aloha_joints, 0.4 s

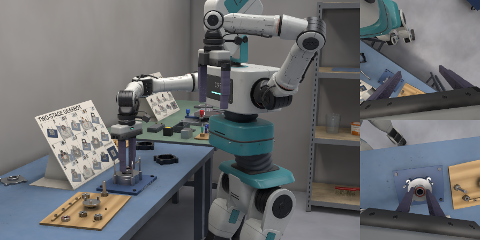R joints 88 11 -90 72 -92 88 -59, 523 -25 921, 1 0 -100, 86 50 1, 41. L joints -6 134 35 108 -40 95 -143, 336 285 1200, 0 0 -100, 0 100 0, 128. Torso joints 371. Base. Camera 1107 1613 1450, -43 -88 -20, -90 44 0
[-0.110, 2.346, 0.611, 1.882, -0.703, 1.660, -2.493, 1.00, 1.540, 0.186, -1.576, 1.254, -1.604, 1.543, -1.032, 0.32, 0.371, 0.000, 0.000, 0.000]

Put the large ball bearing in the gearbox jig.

[-0.110, 2.345, 0.611, 1.881, -0.704, 1.660, -2.495, 1.00, 1.527, 0.309, -1.580, 1.482, -1.710, 1.411, -0.917, 0.24, 0.371, 0.000, 0.000, 0.001]
